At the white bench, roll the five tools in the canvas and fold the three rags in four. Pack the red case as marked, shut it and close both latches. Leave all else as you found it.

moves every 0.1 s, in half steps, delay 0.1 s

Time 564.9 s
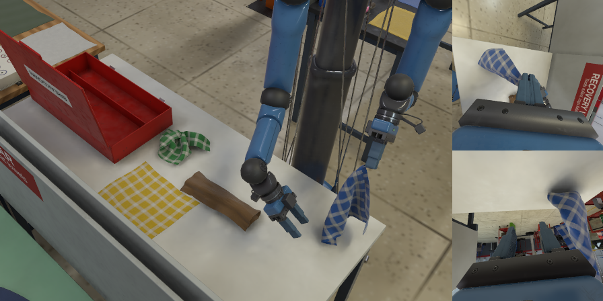C546 R563794451565567464547502588048e547752549 L608746470473574439441437449002e654754559

R495492532492496478500 L487456469481516479500
R499492533492496478500 L484456469481516479500
R499494533492498478500 L482454468481514479500
R498494534490498477500 L485454468481514479500
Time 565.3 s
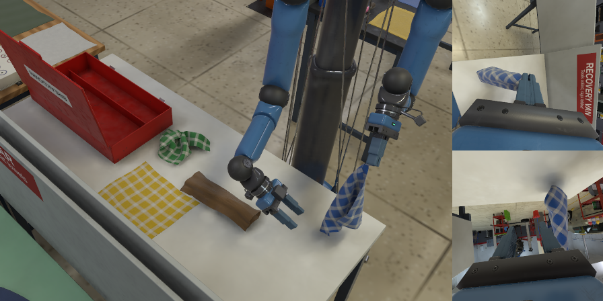C546 R562791458576552462544501590048e547753554 L605736463475568432427440467002e649752551

R498492534490496477500 L484456469481516479500
R499492530492496478500 L485458470482514481500
R499494527492498481500 L486462473484512482500
R498496524494498485500 L489468478486512486500
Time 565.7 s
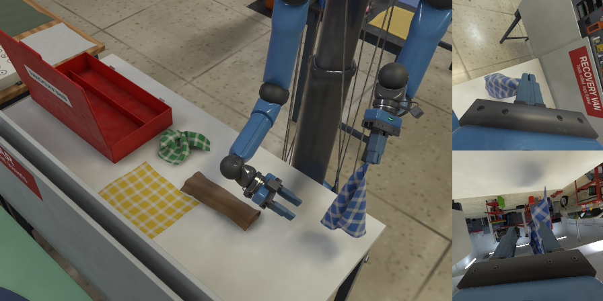C546 R561790465585535460543500591048e547754558 L601726456477562425415449484002e644749544

R498496519496498489500 L492476484490508490500
L496488492495504493500
R500498503500500497500
L500498500
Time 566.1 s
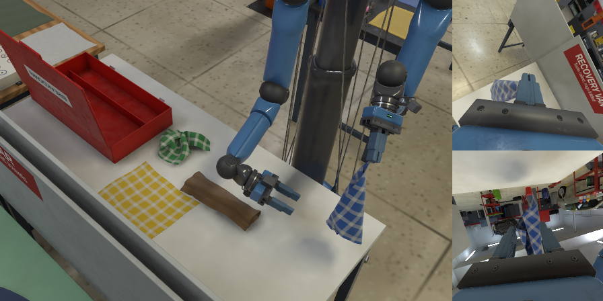C546 R561789469588527460542500591048e547754560 L599721452478558422410456493002e641747541

hold
hold
hold
hold
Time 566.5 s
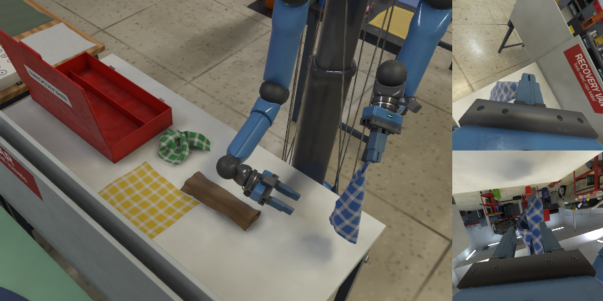C546 R561789469588526460542500591048e547754560 L599720452478558422410456493002e641747540

hold
hold
hold
hold
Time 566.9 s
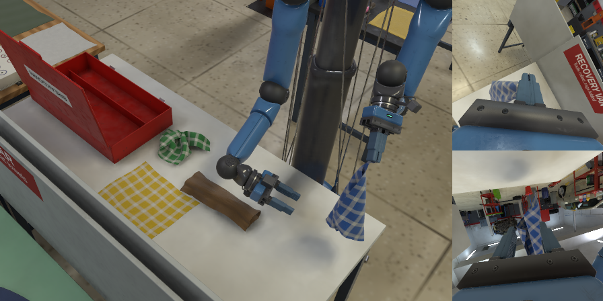C546 R561789469588526460542500591048e547754560 L599721452478558422410456493002e641747540

hold
hold
hold
hold
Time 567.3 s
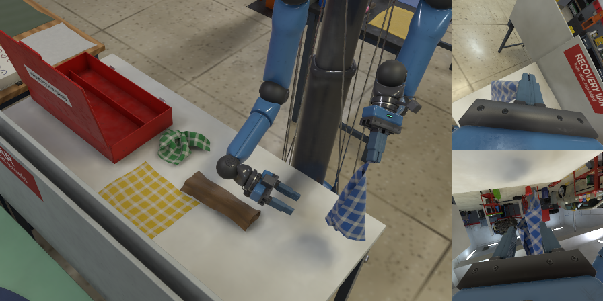C546 R561789469588526460542500591048e547754560 L599721452478558422410456493002e641747541

hold
hold
hold
hold
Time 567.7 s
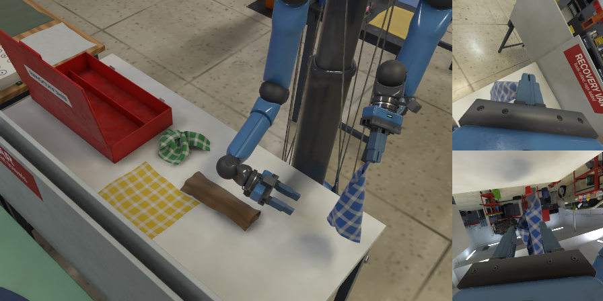C546 R561789469588526460542500591048e547754560 L599721452478558422410456493002e641747541

hold
hold
hold
hold
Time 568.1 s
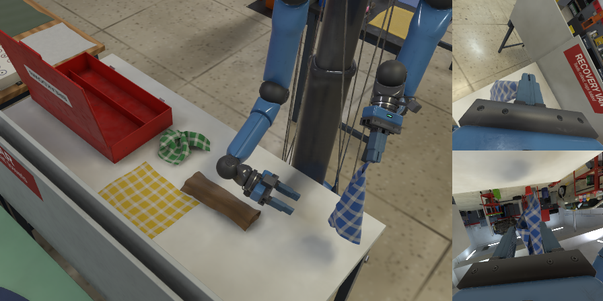C546 R561789469588526460542500591048e547754560 L599721452478558422410456493002e641747541

hold
hold
hold
hold
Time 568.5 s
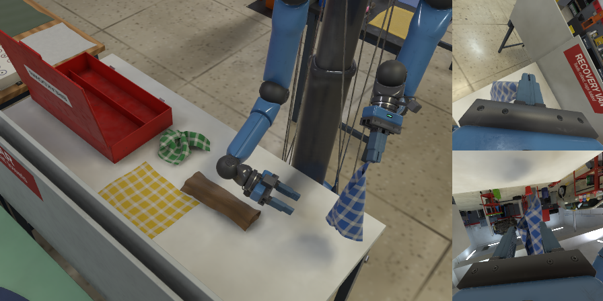C546 R561789469588526460542500591048e547754560 L599721452478558422410456493002e641747541

hold
hold
hold
hold
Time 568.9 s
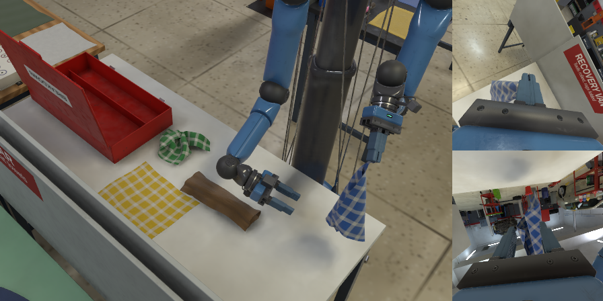C546 R561789469588526460542500591048e547754560 L599721452478558422410456493002e641747541

hold
hold
hold
hold
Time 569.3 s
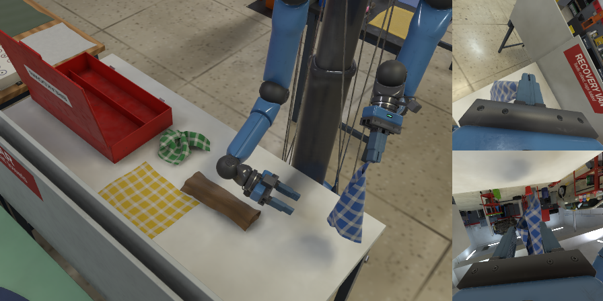C546 R561789469588526460542500591048e547754560 L599721452478558422410456493002e641747541

hold
hold
R488498508502500507500 L492502504
R473498517504502514497 L482502506
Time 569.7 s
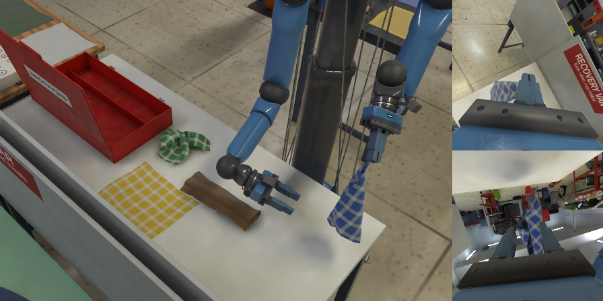C546 R561789469588527460542500591048e547754560 L599721452478558422410456493002e641747541

R460496524506504518500 L475502508500502503500
R453494529509506520500 L471504510
R449494531510506523500 L470506512
R449494531510504523495 L470504512500500503500
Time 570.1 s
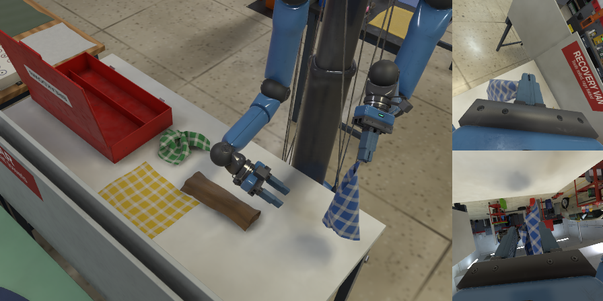C546 R551788475581542459545501589045e549755564 L593722454476558422411455494002e640747541

R449494531510504523500 L471504510
R451494530510504523497 L470504509500502503500
R451494530510504523500 L468504511
R449494531510504523500 L471506510502502501500
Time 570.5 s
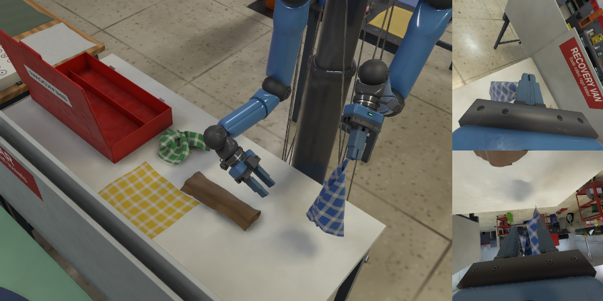C546 R540787482571558460548503588037e550755567 L586723456475558422412453494002e637747543

R452494531510506523500 L468506511503502502500
R456496529510508523497 L467506512
R467500525511510524500 L463510514502502504500
R474502523510512526500 L460512514503502502500
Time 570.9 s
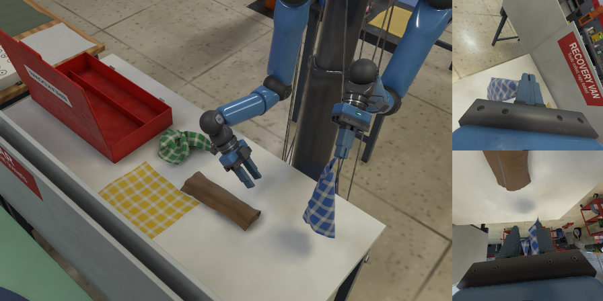C546 R529786488556573461552505585034e551755568 L579725458473559424412452494002e635747543

R477502523510512526500 L459510516505502504500
R475502521513514526497 L459510516505504504500
R475502521513514526500 L458512515505504504500
R475502521511512524500 L459514513503502502500
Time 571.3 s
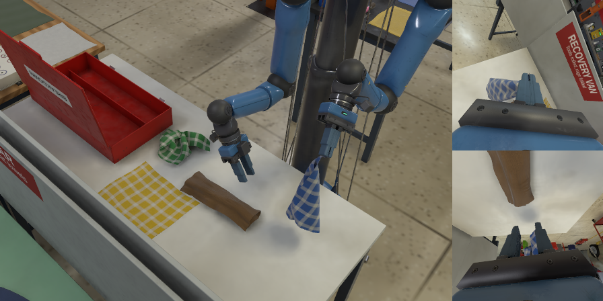C546 R524786493536586464559509580031e554755572 L570727462470561426414450494002e632746544

R478502521511512524500 L462512513503502502500
R479502519511512522500 L466510514503502502500
R482500516509510517500 L472508513503502502500
R487500513504506514500 L478506508503502502500
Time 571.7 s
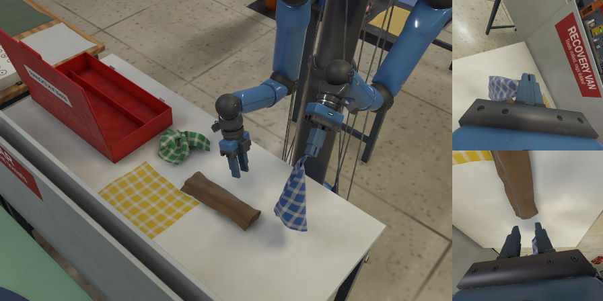C546 R519787498518593469565513575031e557755575 L562730465468562428414449494002e629745545

R493500505502504507500
R499500502 L497500500
hold
hold
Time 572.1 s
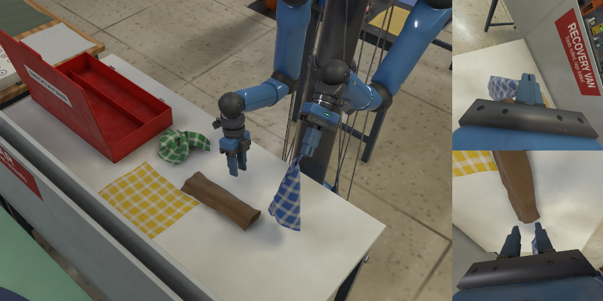C546 R518787499513595470566515574031e558755577 L559731465467562429415448494002e628744545

hold
hold
hold
hold
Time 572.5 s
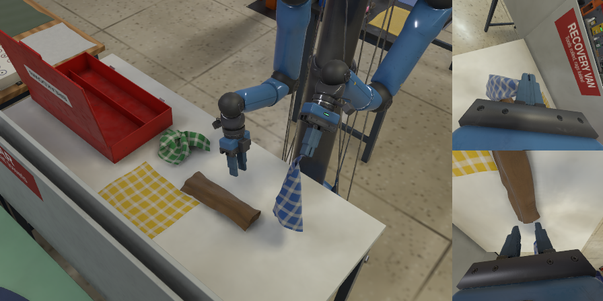C546 R518787499513595470566515574031e558755577 L559731465467562429415448494002e628744545

hold
hold
hold
hold
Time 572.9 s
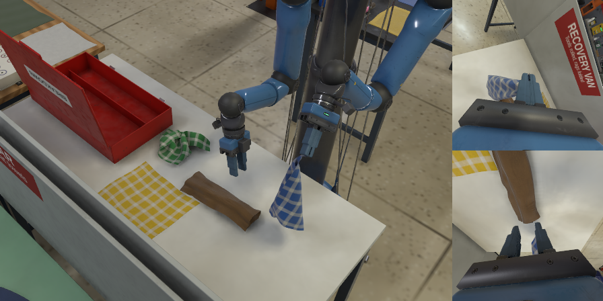C546 R518787499513595470566514574031e558755577 L559731465467562429415448494002e628744545

L508512499
L515524497503500500500
L522534495505500497500
R501500498499498502500 L529542492505500497500
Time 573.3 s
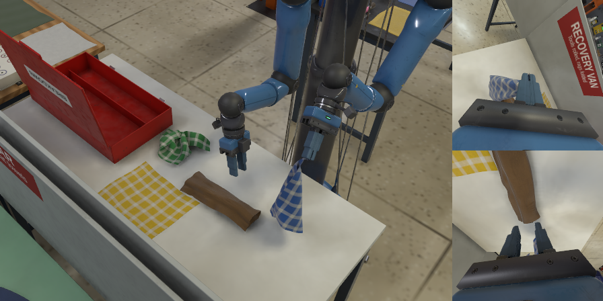C546 R518787499513595470566514574031e558755577 L562734465468564430415449493002e630745545

R507500498500500503500 L533542493508500499500
R514500496 L536538493510500500500
R516502492502504501500 L539536493510500500500
R516502492503504502500 L539536493509502502500
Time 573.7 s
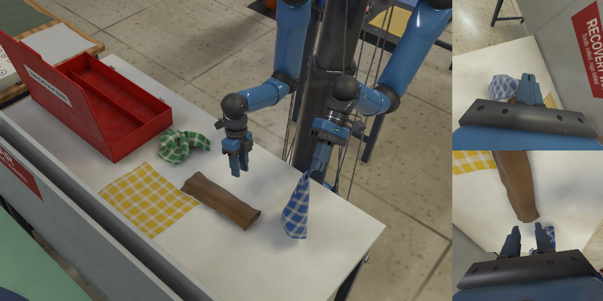C546 R519787498511595470566515574031e558755577 L569744463468568434414450489002e635748547

R516502492 L539536493509502502500
R516502492502504501500 L539536493509500502500
R516502492502504501500 L539536493509500502500
R516502492502504501500 L537536492510502500500
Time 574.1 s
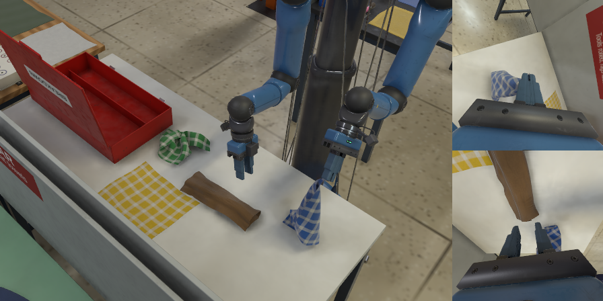C546 R523788496509596472568515572031e558755578 L578752461467572439415450486002e642750549

R516502492502504501500 L539536493510502500500
R516502492503502502500 L539536493509500502500
R517502491503502502500 L539536493509500502500
R519502492500504503500 L539536493509502502500
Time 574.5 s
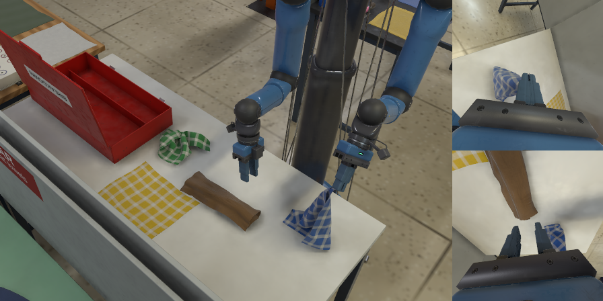C546 R527788495507596474569515571031e557755579 L587760460465576445415450484002e647751550

R518502494500504503500 L539534493510502500500
R516500492502502501500 L539536493512500502500
R516500492502502501500 L538536494510500503500
R516502492502504501500 L537534492509500502500
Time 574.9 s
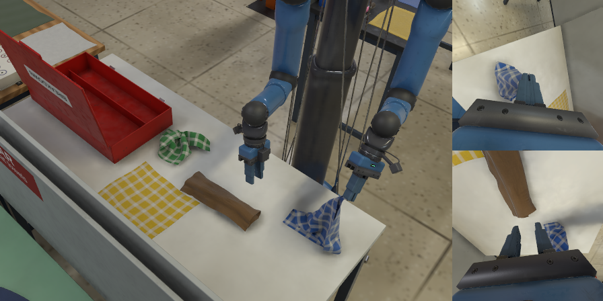C546 R531789493505596474571515569031e557755579 L595768458464580452416450480002e651752551

R516504492503504502500 L537534492510500500500
R520504491503504502500 L539536493510502500500
R530506485504506501500 L536536493510502500500
R539508480504508501500 L533532493512500502500
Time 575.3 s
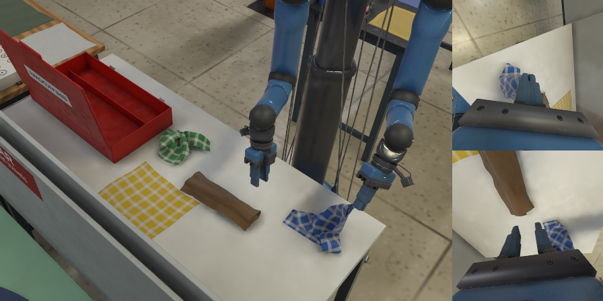C546 R535790491502597476573515567031e556755579 L604776456463583458416451477002e653753551

R544508477504510501500 L533532493513500500500
R546508475506510499500 L533532493513500500500
R544510477506510499500 L533532493513500500500
R546510478504510501500 L532532492513500500500
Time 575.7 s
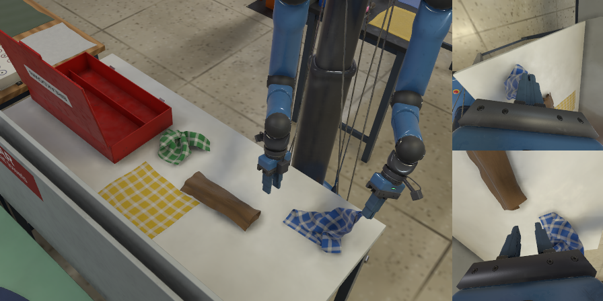C546 R545792485500598480578513562031e554755574 L611784455462586467416452473002e655752549

R546510478504510501500 L531532494512500502500
R544508477504510501500 L532532495512500502500
R542508480504510501500 L532530495513500500500
R539508480504508498500 L528526494513500500500
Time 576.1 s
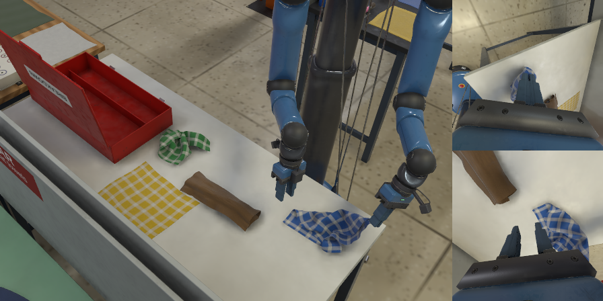C546 R555794480497599484582512556031e554755568 L618791453461589475417454469002e656751546

R532508482504506498500 L522522495510500500500
R523504487503506500500 L518516497506500499500
R512502494 L510508500503500500500
hold
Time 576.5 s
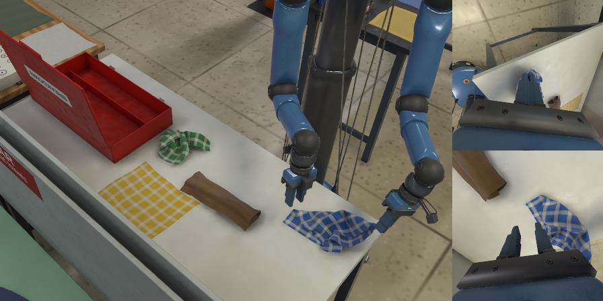C546 R561795477497599487585510552031e555755563 L623795452461590481417456466002e657750542

hold
hold
hold
R500506500502490501500
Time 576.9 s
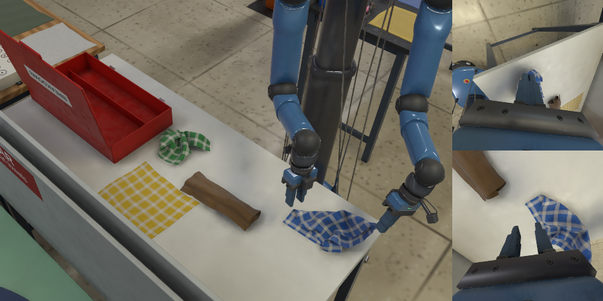C546 R561796477497599487585510552031e555755562 L623795452461590481417456466002e657750542

R502512501502482501497
R500516503503476500500 L500500500
R499520504504470501500
R499522504504466501500
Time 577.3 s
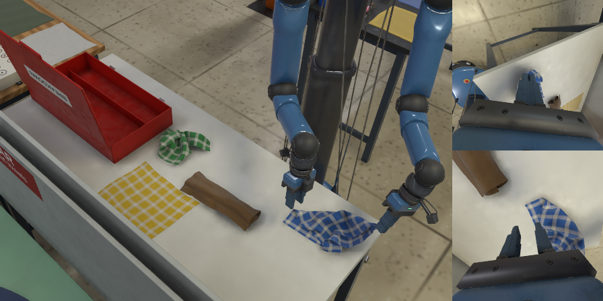C546 R561799477498599488576509564031e554755563 L623796452461590481417456466002e657750542

R499522504504466501500
R498524503504468501500
R499524502504468501500
R499522504506468499500
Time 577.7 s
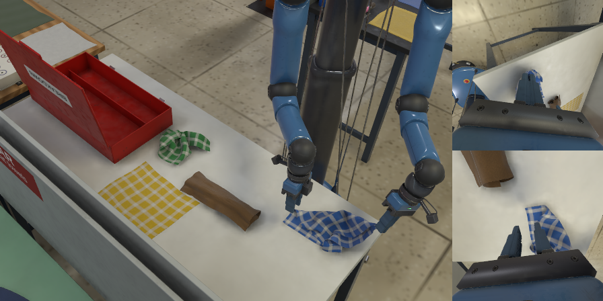C546 R561804478500600492557507582028e554755562 L623796452461590481417456466002e657750542

R499522504506468499500
R499522504504468501500
R499522504504468501500
R499522502504468501500
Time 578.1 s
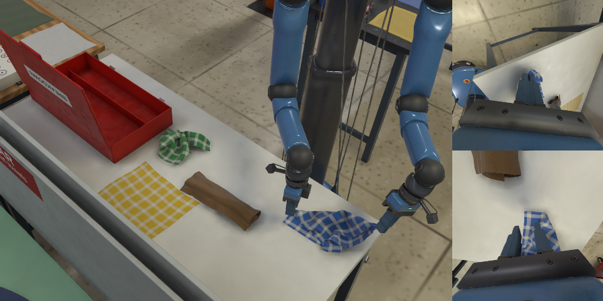C546 R561809479501600496535503594028e554754561 L623796452461590481417456466002e657750542

R499524502502468501500
R502528501502468501500
R502530501503468502500
R500526500502468501500
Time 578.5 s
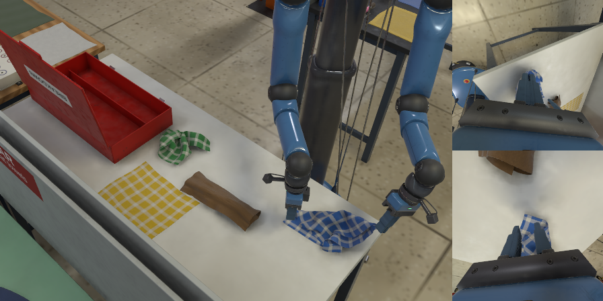C546 R561815479501600499510501599028e554754560 L623796452461590481417456466002e657750542

R502524501502472501500
R502522501502478501500
R501516498500482500500
R500508500500490500500
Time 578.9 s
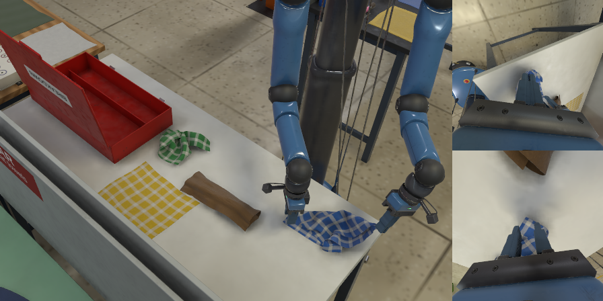C546 R561821479500600500490500599028e555754558 L623796452461590481417456466002e657750542

hold
hold
R502508501
R504518501
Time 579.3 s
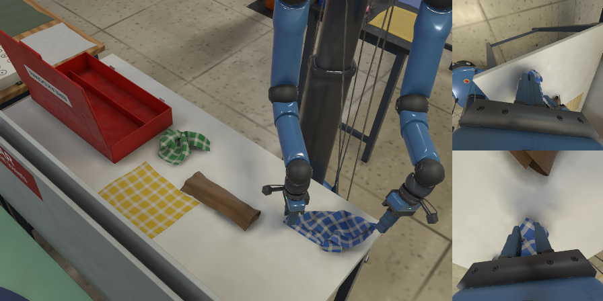C546 R561822479500600500487500599028e555754558 L623796452461590481417456466002e657750542

R506522502499502502500
R503518502
R500512503
hold
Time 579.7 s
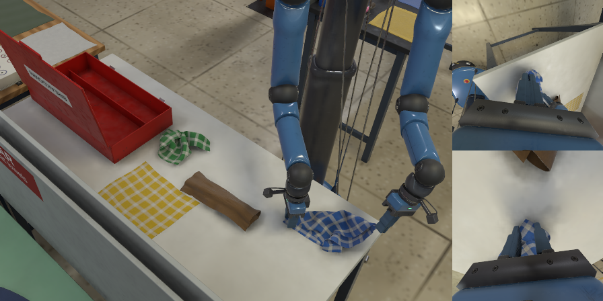C546 R562826480500600500488500599028e555754558 L623796452461590481417456466002e657750542

hold
hold
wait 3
R502500501
R502502501
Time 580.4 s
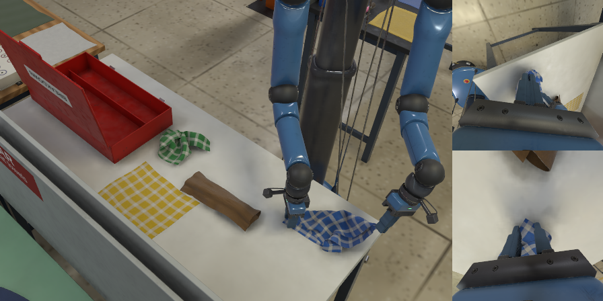C546 R562826480500600500488500599028e555754558 L623796452461590481417456466002e657750542

R500502500
R500504500500500500494
hold
hold
hold
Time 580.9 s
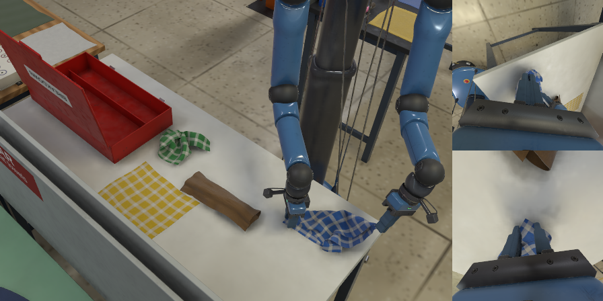C546 R562826480500600500488500599023e555754558 L623795452461590481417456466002e657750542

R500504500500500500495
hold
R500504500500500500495
hold
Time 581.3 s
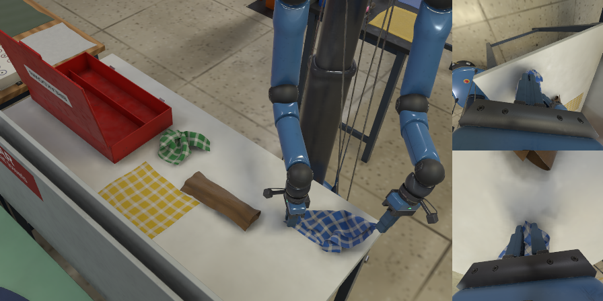C546 R562826480500600500488500599013e555754558 L623796452461590481417456466002e657750542

R499504502500500500496
hold
R500504500500500500497
hold
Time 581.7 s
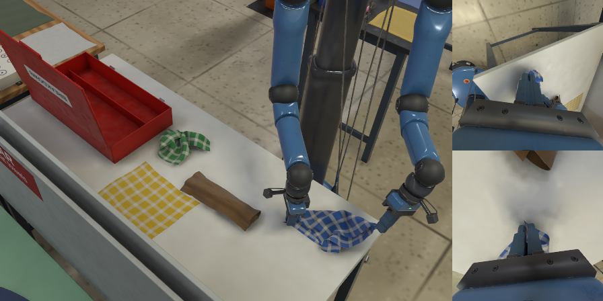C546 R562826480500600500488500599003e555754558 L623795452461590481417456466002e657750542

hold
hold
hold
hold
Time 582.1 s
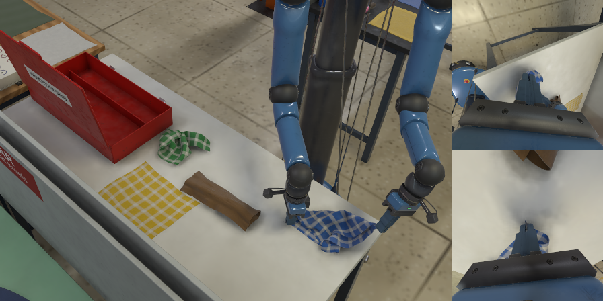C546 R562826480500600500488500599002e555754558 L623795452461590481417456466002e657750542

hold
hold
hold
R499502502
hold
R500504500
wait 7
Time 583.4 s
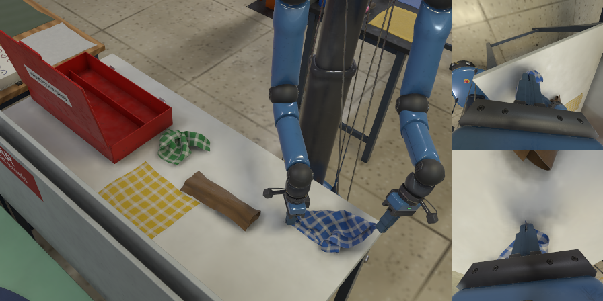C546 R562826480500600500488500599002e555754558 L623795452461590481417456466002e657750542

R499502502
hold
R500504500
hold
hold
R500502500
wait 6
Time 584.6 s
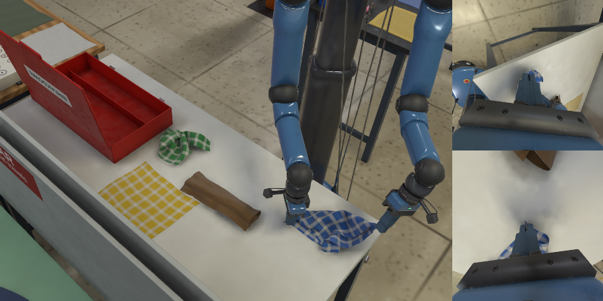C546 R562826480500600500488500599002e555754558 L623795452461590481417456466002e657750542

hold
R500504500
hold
R499502502
hold
R500502500
hold
R500504500
hold
R500502500
hold
R500504500
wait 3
R500502500
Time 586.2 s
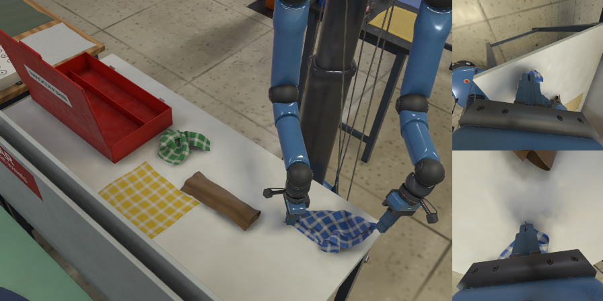C546 R562826480500600500488500599002e555754558 L623795452461590481417456466002e657750542

hold
R500504500
hold
hold
R500502500
hold
hold
R500504500
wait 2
R496490502499502502500 L500494497500496500500
R492476501497506500500 L499488494500490497500
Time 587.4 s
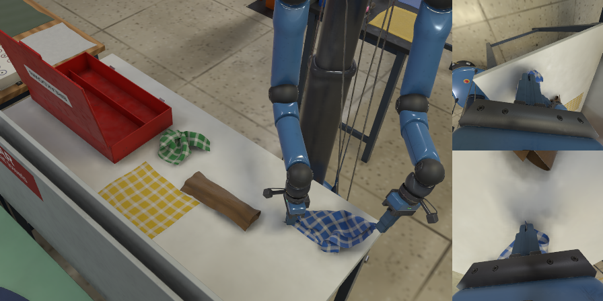C546 R562826480500600500488500599002e555754558 L623795452461590481417456466002e657750542

R489460501494510501500 L501484493501486496500
R486452504493512499500 L501480493500482497500
R483448505493512499500 L499478494500480497500
R483448505493512502500 L499478494501482496500
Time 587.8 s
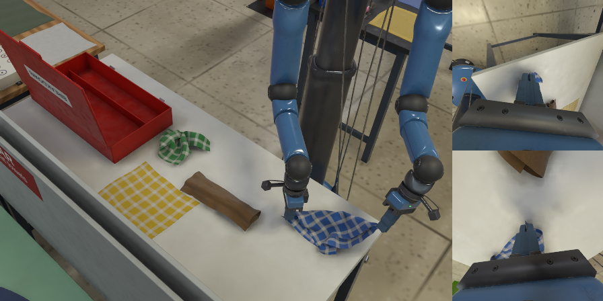C546 R560819480500600496495504600002e554755562 L623792451465591477420458457002e657750542

R485448503493512502500 L501478493501482496500
R486448502494512501500 L500478490500480497500
R484450500493512502500 L499480492500480497500
R481450498492512501500 L499478492500480497500
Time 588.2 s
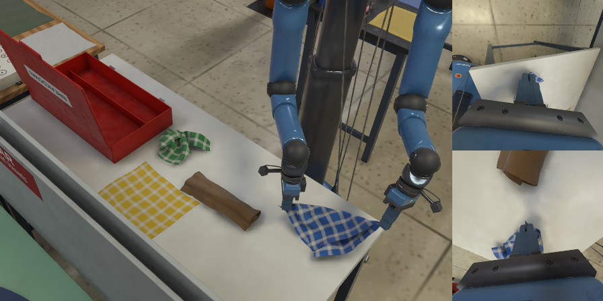C546 R556807481498600490504510599002e554755566 L623787449471592472426460446002e656750542

R478450495489512501500 L496476492501480498500
R478452493488514503500 L493476492502480501500
R476452491489514501500 L493476492500478503500
R475452490489512501500 L493476492502478504500
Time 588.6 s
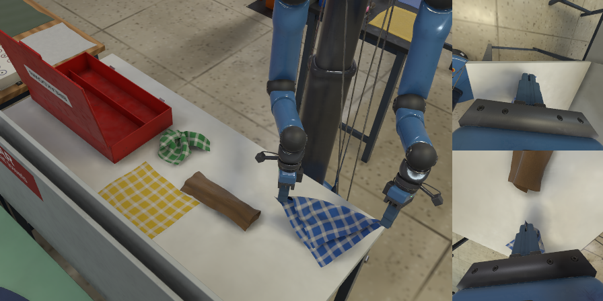C546 R552796480495598482514518597002e554755568 L622782447476592469435461435002e654749540

R475452490488512503500 L493478492503478502500
R476452491488514503500 L493478492502478501500
R476452491488514503500 L493476492502478501500
R475452493488514503500 L495474493500478503500
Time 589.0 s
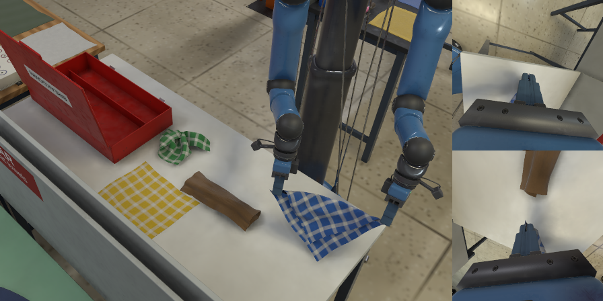C546 R546785478492596474523527593002e553755568 L621777445480592466448461424002e652749538

R478454493488512503500 L495478493500480503500
R481458492489510501500 L495480493502482501500
R482466493492510501500 L497484495502484501500
R485474496494508501500 L497488495502488501500
